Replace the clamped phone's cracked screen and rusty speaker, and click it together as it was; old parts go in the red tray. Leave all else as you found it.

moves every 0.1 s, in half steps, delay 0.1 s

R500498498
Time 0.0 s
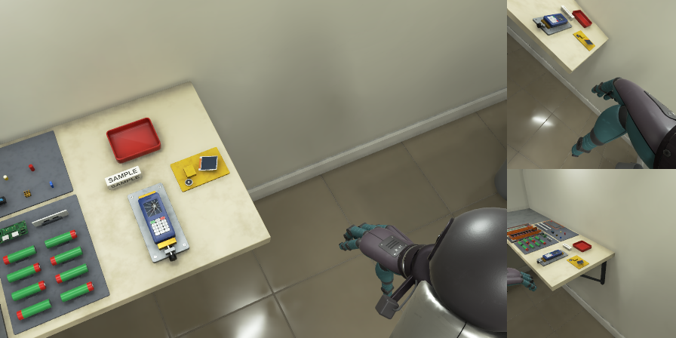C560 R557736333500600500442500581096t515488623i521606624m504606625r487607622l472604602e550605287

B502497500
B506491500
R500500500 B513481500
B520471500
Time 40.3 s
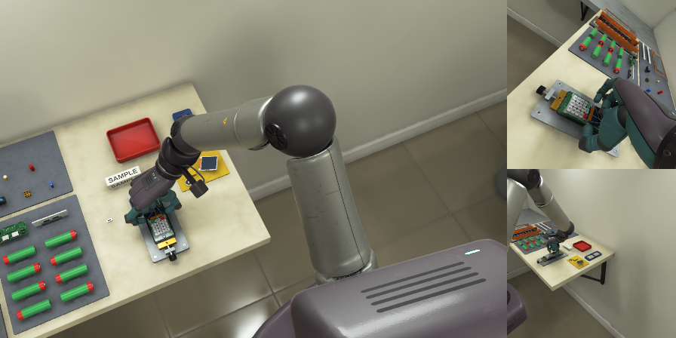C560 R453769372505599488410500457027t516517606i516576608m506543574r490540566l478539559e519653357

hold
hold
hold
Rt500505500i500495500
hold
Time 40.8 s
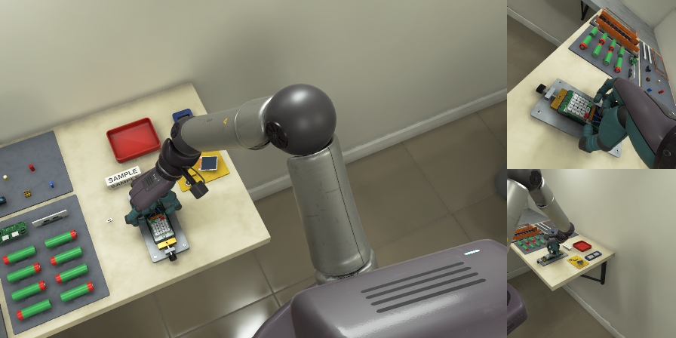C560 R453770372505599488410500457026t516518606i516575608m506543574r490540566l478539559e519653357

Ri501495500
Rt500498500i500499499
R502500498t500502499i500496498m500500499r500500499
Rm500500498r500501498l501500499
Rt500503499m500500497l501501498
Ri500496499r500500498
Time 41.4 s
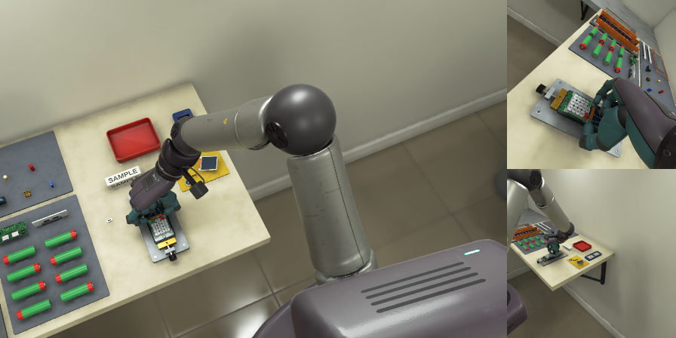C560 R453770372505599488410500457022t516520606i517572607m507543572r490541564l479540558e519653357

Rm500500498r500500498
Rt501503499i501495499l500500499
Rt501504499m500500498r500500498l500500499
hold
Rt500505498i501493498r499501498l500500498
R502498498
R502496498t500508498i501491498m500501498
hold
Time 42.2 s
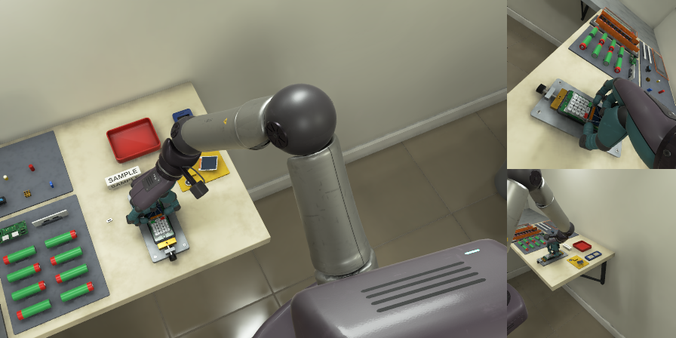C560 R453770372505599488410500457022t516521607i517572607m507543569r490541561l478540555e519653357

R502494498t501509498i502490497r500500499l500501499
R502494498t501510497i502489496m500500499r500500498
R502492500
Rt501512496i502489495m500500499l501500499
R504490498
R504488498t501513495i502487494m500500498r500501499l501500499
hold
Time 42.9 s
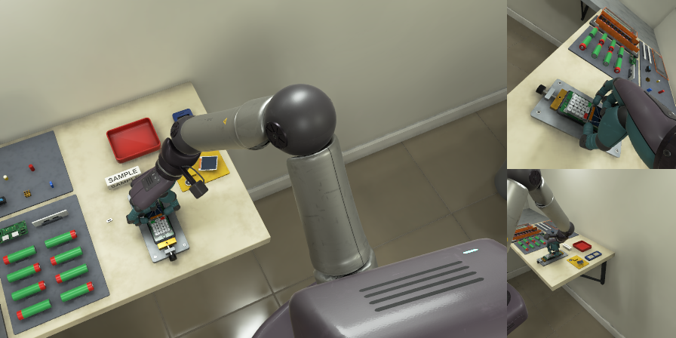C560 R453769372506599488410500457022t516521608i517571609m507544565r490542558l479541553e520653357

R502486498t502514494i503486493r500501498l500501499
hold
R502486500m500501498r500501498l500501499
R502494502t501511496i502488495m500501499l500500499
R502494502t500508497i501492496r500500501l500499500
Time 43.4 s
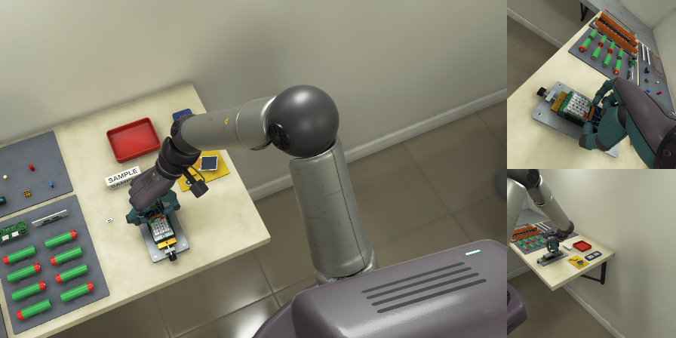C560 R453768371505599488410500457022t517521607i517571608m507545564r490543557l478542552e520652356

Rt500505498i500495498m500499502r500499502l501499501
Rt500504498i500496498m500499504r500499503l501499503
Rm500499504r500499503l501499503
R502498500
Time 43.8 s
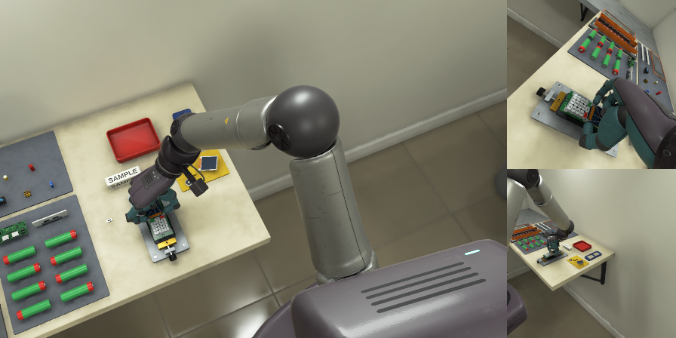C560 R453767372505599488410500457022t517521607i517572608m507544566r490542559l479541553e520651355

Rt500503499i501495498m500500503r500499502l500499502
hold
hold
R502494500
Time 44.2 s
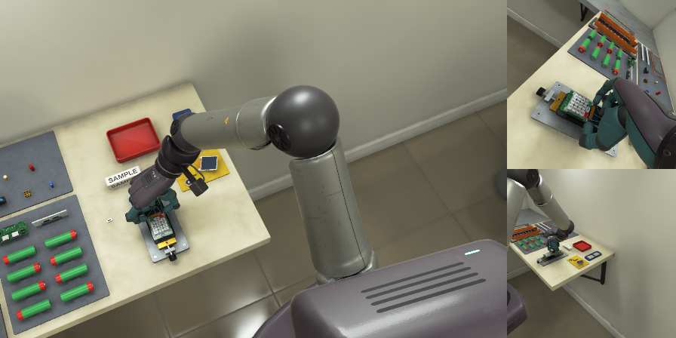C560 R453767372505599488410500457021t517521607i517572608m507544570r490541561l478539556e520651355

R502490500
R502486500
R504482498
R516478499
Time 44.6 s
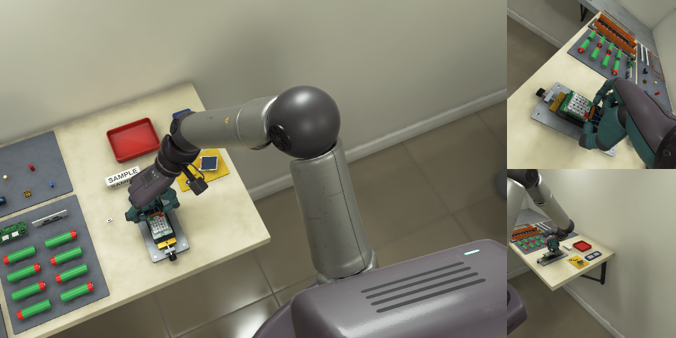C560 R453766372505599488410500457021t517521607i517571608m507544570r490541561l478539556e521651354

R532474500
R558476503498500500500t500504498i501494498m500500499
R582480504496498502500
R598488507t500506498i501493498r500500499l501501499
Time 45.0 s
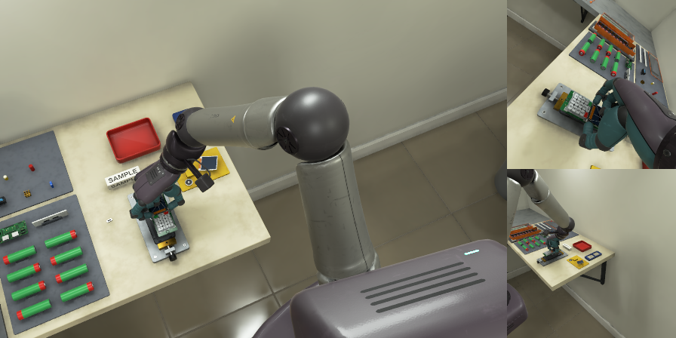C560 R459762372505599488410500457021t517521606i517571607m507544569r490541561l478539556e525647351

R606496507496498502500
R606510505496498502500t500507498i501492497m500500499r500501499e544490502
R602522505496496500500e539498512
R582538504t500508497i501491497m500500498r500501499l500500499
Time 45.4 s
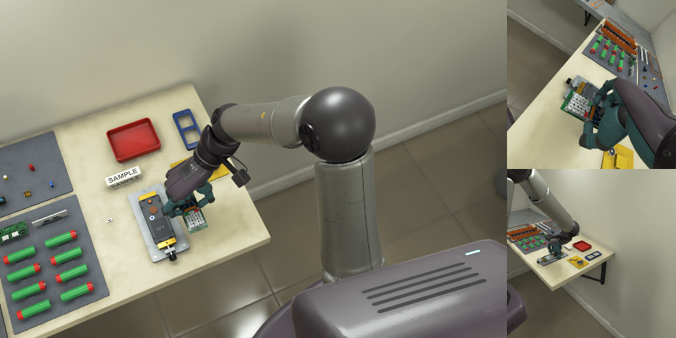C560 R477762373504599486410497456021t517522607i517571607m507544568r490541560l479540555e533645351

R558550503498498500500
R532554500t501510497i502490497m500500498r500500498l500500498
R514550499
R506538498t501511496i502489496l500501499
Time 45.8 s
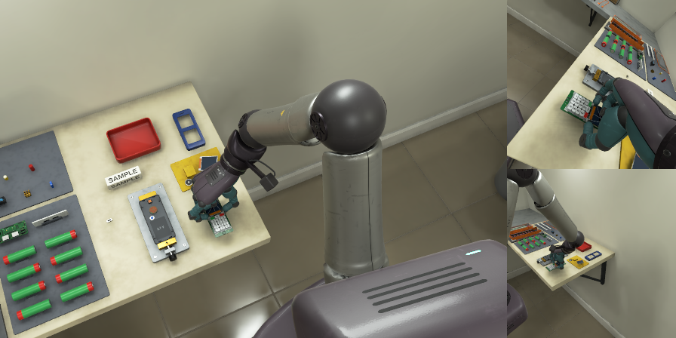C560 R486770374504599485411496455021t517521607i517570607m507544566r490542559l479540554e534648357

R502528498
R502518498t501513495i502488495m500501498r499501499l500501499
R500512500
R500506500m500501498r500501498
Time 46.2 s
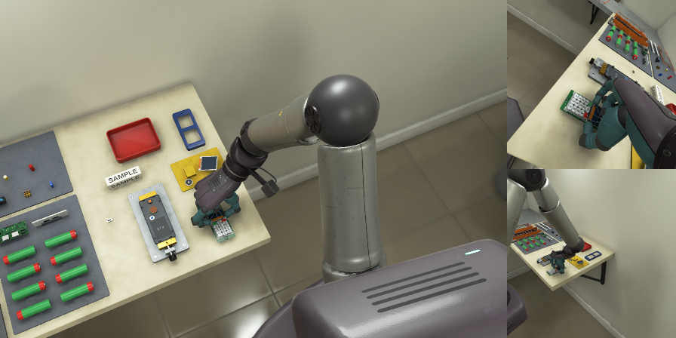C560 R486775373504599485411496455021t517521607i517570607m507545565r490542558l478541553e533650360

Rr500501498l500500499
Ri502487495m500500499
Rt500514496
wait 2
Rt500507498i501493498
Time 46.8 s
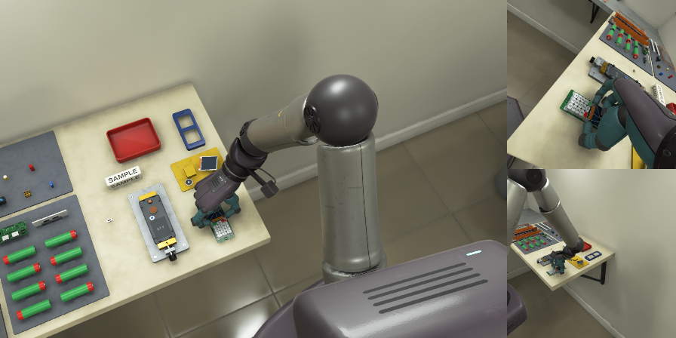C560 R486775374504599485411497455021t518522607i518570607m507545563r490543556l478541551e533650360

Rt500500499i500499500
Rt500498500i500502500
Rt498496500i499504500
R502502498t498490506i498510505m500499503r500499502l500500501
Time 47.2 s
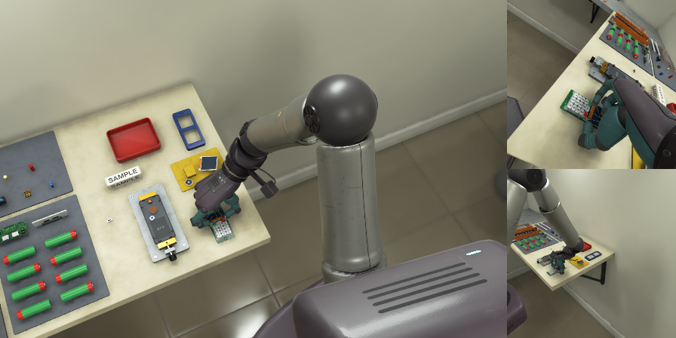C560 R486775374504599485411497455023t518521606i518572607m507545563r490543556l478541551e533651360

Rt495487508i497512506m500499506r500500504l501499504
Rt496486508i498511506r500499504l500499503
Rt494486506i498510504m500500506r500497504l501498505
R504508502t494485505m500500505r500498504l500500503
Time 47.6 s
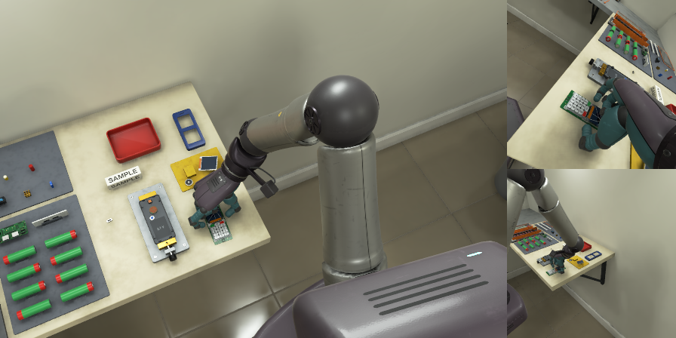C560 R486774373504599485411497455032t516517611i515583614m507544569r490541560l478540555e533650359

R504506502t494484504m500500505r500499505l500500503
R504500502l500500502
R504488502i500497499r500500502
R500470502t502510495i502485493r500500501l501499502
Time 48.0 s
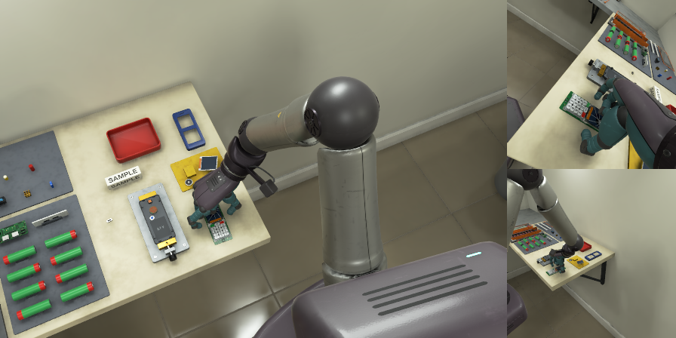C560 R486773373505599486411498455043t512507614i514587615m507544574r490540565l478540558e533649357

R486448503t505516493i503485493r500500501
R460436504500500500500i502488495
R426440510t502507496i501493498
R399456515502502498500t501501499i501495500e470504496
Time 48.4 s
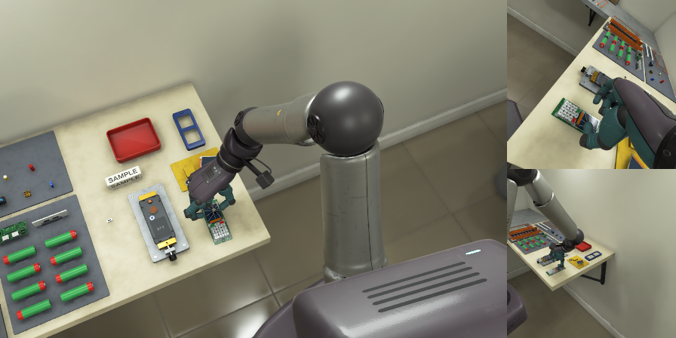C560 R480764375504599485411497455020t517523607i517571608m507544574r490540566l479539560e532646352

R381474518502504498500t500500499
R379492518502504498500i500498500
R379504518t501503500
R399514515502502500500t500501500
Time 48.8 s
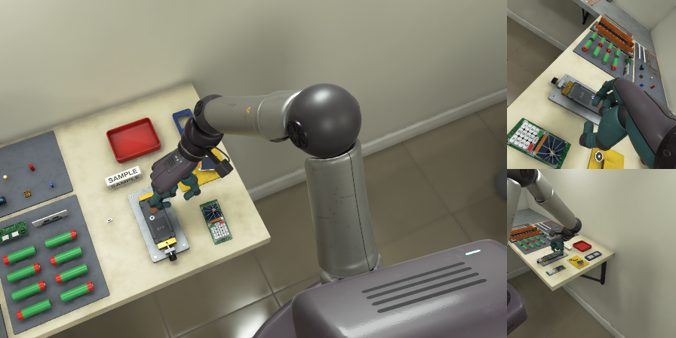C560 R460761378506599486410499457017t517523606i517567608m507544574r490540566l479539560e524650355

R427520512502502500500t500504499i501495498m500500499r500500499l500500499
R460520506t500502500i500499500m499500500r500499500l501500500
R482512503t500505498i501495498m500500499r500500499l500500499
Rt500501501i499502501m500500501r500500501l500500501
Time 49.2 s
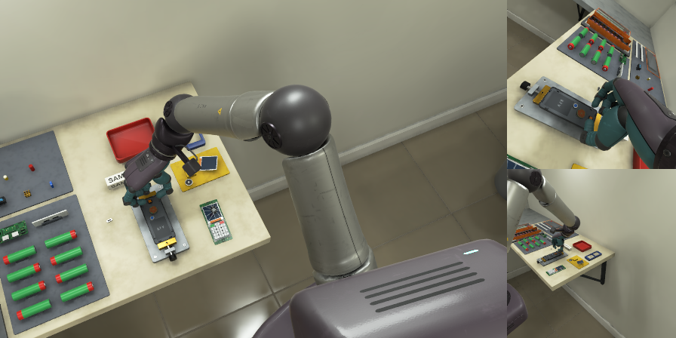C560 R450764380507599487410500457012t517527606i518565607m506544574r490540566l479539559e517654358

hold
hold
Rt500499500
R504500498i500501500
R508502492
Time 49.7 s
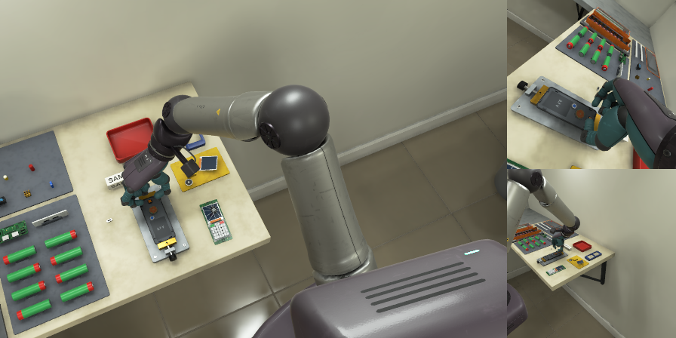C560 R449765380506599487410500457013t517527607i517566608m506544575r490540567l479539560e517654358

R509504486
R511514483
R509524486
R506528492
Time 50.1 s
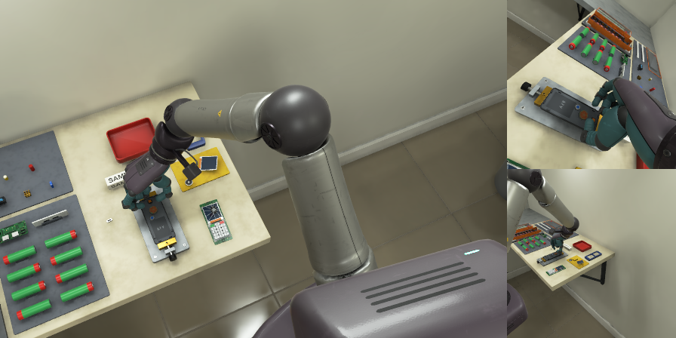C560 R450766378506599487410500457013t517527606i517567608m506544575r490540567l479539560e518654358

R504524496
R502514498
R502508498
hold
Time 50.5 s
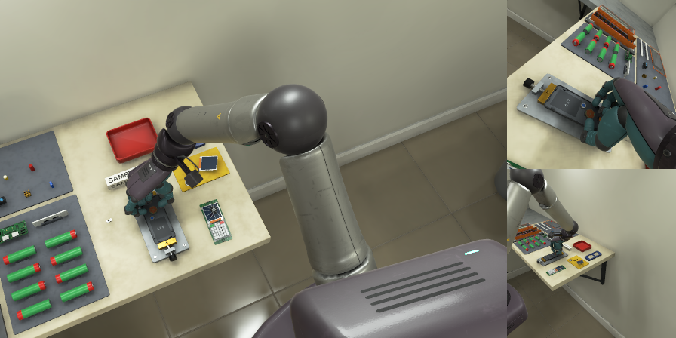C560 R451770377506599487410500457013t517527606i517567608m506544575r490540567l479539560e517656359

hold
hold
Rt501505500i501490500
hold
Ri501495500
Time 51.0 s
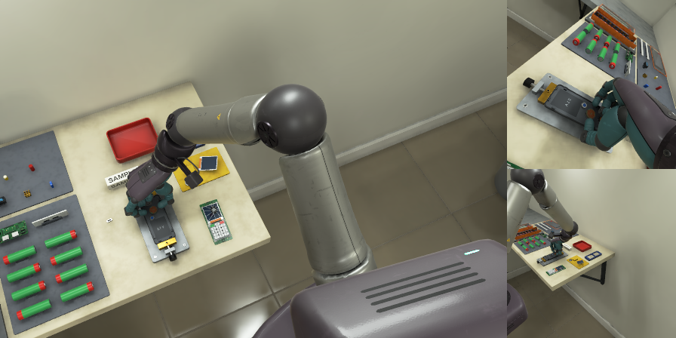C560 R451770377506599487410500457009t517529606i518563608m506544575r490540567l479539560e517656359

Rt500502500i500497500
Rt500498499m500500499r500500499l500500499
Rt500500499i501495498m500500498r500500498l500500498
Rm500500497r500500497l501500497
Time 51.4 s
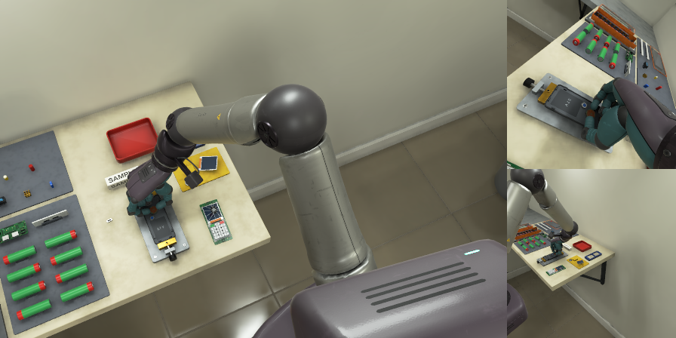C560 R451770377506599487410500457006t518530606i518559608m506544574r490540566l478539560e517656359

Rt500503499i501495498m500500497r500500497
Rt500504499m500500497r500500497l501501497
R504500500t500504498i501494497m500500497r500500497
Rt500504497i501493496m500500497r500500497l500500498
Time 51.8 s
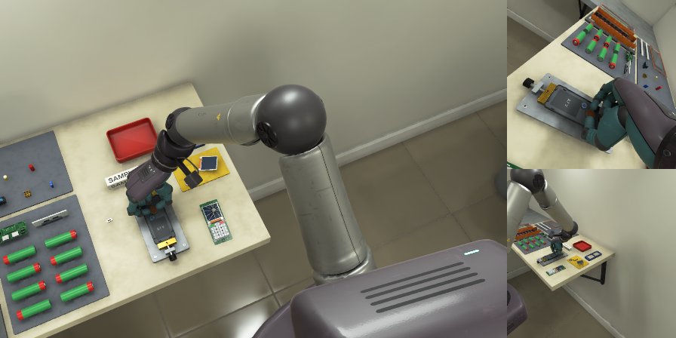C560 R451770377506599487410500457005t518531607i518559609m507544570r490540563l479540556e517656359

Rt500504497i501492496m500500497r500500497l500500498
Rm500500497l500500498
Rm500500497r500501497l500501498
hold
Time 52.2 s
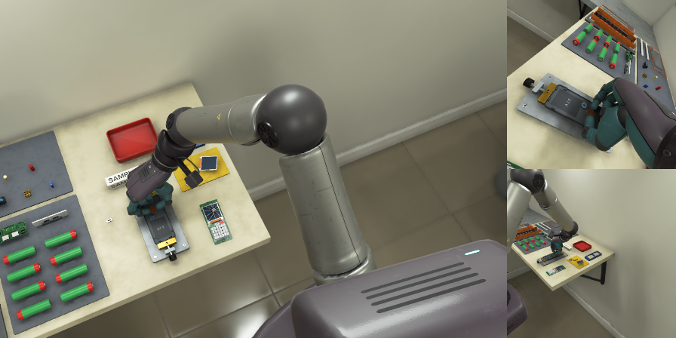C560 R451770377506599487410500457005t518532607i518559608m507544567r490540559l479540554e517656359

Rm500500497l500501498
R502500500m500501498r500501498
R502496500
R504488500
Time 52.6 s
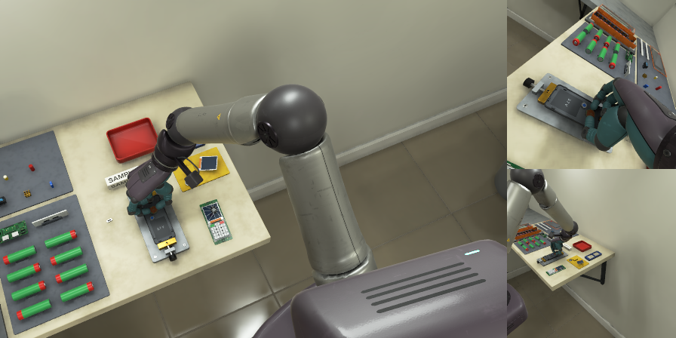C560 R451770377506599487410500457005t518532607i518559609m507545564r490541557l478541552e517656359

R504480500m500500499r499501499l500501499e510492497
R502472502
R495462520
R484456545
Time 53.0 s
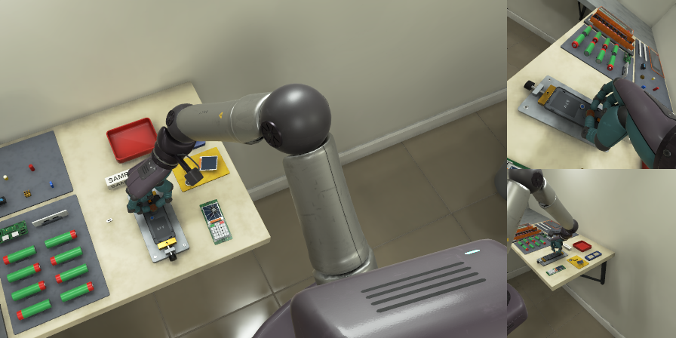C560 R451766378506599487410500457005t518532607i518559609m507545563r490542556l478542551e518654358

R472460580
R463472606
R458486624e467566556
R457496630e465580566
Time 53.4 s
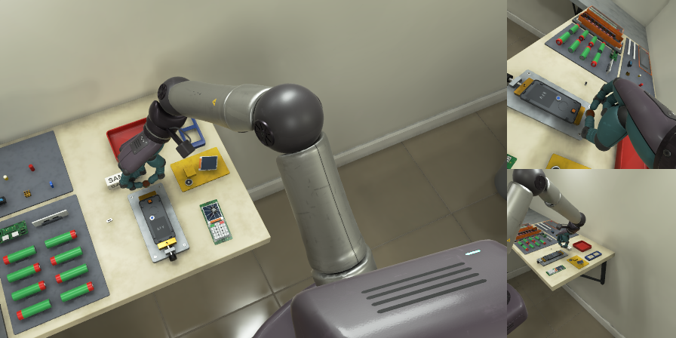C560 R445761394506599487410500457005t518532607i518559609m507545563r490542556l478542551e514660363

R457506628500502500500e459594566
R460516622e449602557
R469528592e454592542
R479532559e467572530
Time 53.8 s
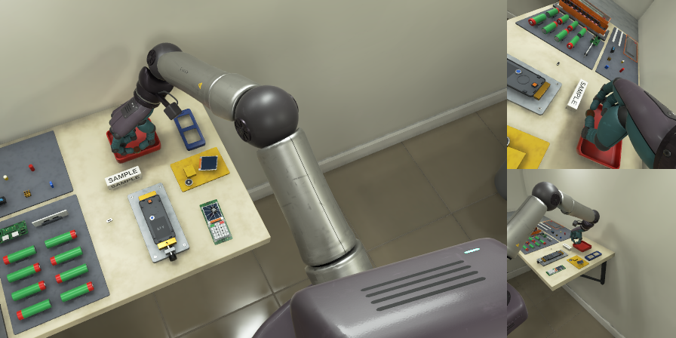C560 R438763415507599486409500458005t518532607i518559609m507545563r490542556l478542551e507676373

R491524526
R499510510
hold
hold
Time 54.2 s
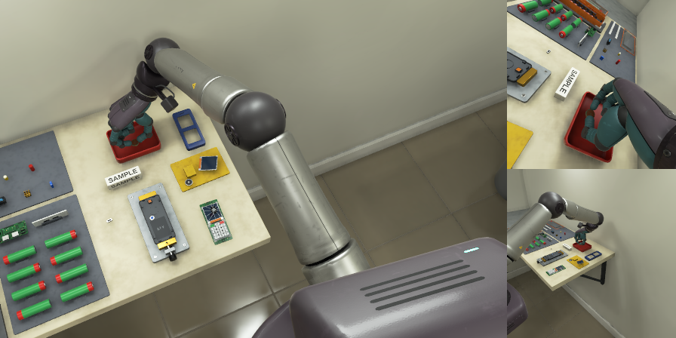C560 R436766418506599487409500458005t518532607i518559609m507545563r490542556l478542551e505681375

hold
R500510496
R500520494
R500530494500498500500
R502532496
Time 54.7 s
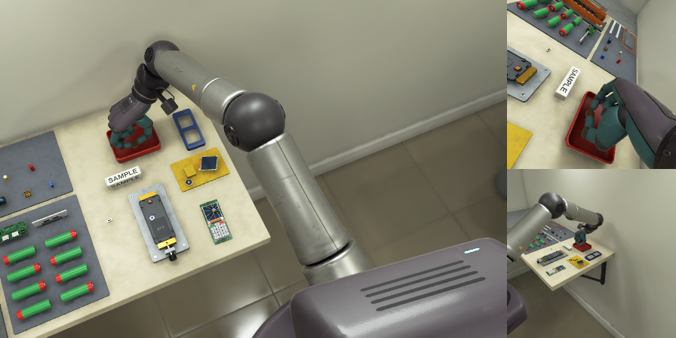C560 R436769418506599486409500458005t518532607i518559609m507545563r490542556l478542551e504682375

R502528498
R502522500
R502512500
R502506500
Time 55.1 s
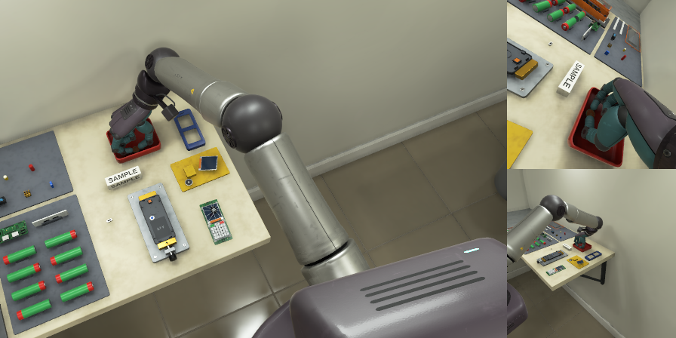C560 R436774418506599487410500457005t518532607i518559609m507545563r490542556l478542551e503684376

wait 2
Ri501494497r500501500
Rt500501499i501498499
Rt500499500i500501500r500499500
Rt500496500i500503500r500499500
Rt500496501i499504500
